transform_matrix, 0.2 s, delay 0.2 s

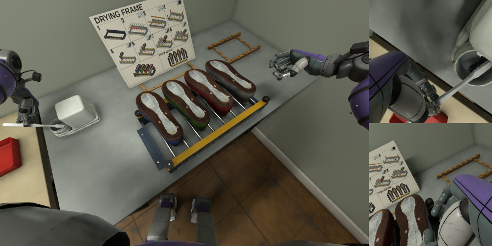R 544 -262 192, -13 81 -57, 99 12 -5, 13, tips 17 27 107, 17 67 108, 6 44 74, -10 40 66. L 301 621 83, -88 -5 -48, -40 -48 78, 0, tips 16 -38 124, 22 -53 125, 4 -52 125, -12 -50 121. Base. Head 6 63. Camera 132 6 536, 45 5 -89, 10 -100 0
right matrix: -0.026 0.991 -0.128 0.544 0.575 0.119 0.809 -0.262 0.817 -0.053 -0.574 0.192; gripper: 0.013; thumb: 0.017 0.027 0.107; index: 0.017 0.067 0.108; middle: 0.006 0.044 0.074; ring: -0.010 0.040 0.066
left matrix: 0.271 -0.397 -0.877 0.301 -0.875 -0.481 -0.053 0.621 -0.400 0.782 -0.478 0.083; gripper: 0.000; thumb: 0.016 -0.038 0.124; index: 0.022 -0.053 0.125; middle: 0.004 -0.052 0.125; ring: -0.012 -0.050 0.121
base: 0.000 0.000 0.000
head: 0.100 1.099

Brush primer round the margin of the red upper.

right matrix: -0.026 0.991 -0.128 0.544 0.575 0.119 0.809 -0.261 0.817 -0.053 -0.574 0.193
left matrix: 0.272 -0.398 -0.876 0.300 -0.875 -0.481 -0.053 0.624 -0.400 0.781 -0.479 0.110; thumb: 0.016 -0.072 0.106; index: 0.018 -0.030 0.112; middle: 0.004 -0.045 0.121; ring: -0.011 -0.046 0.119
head: 0.100 1.098
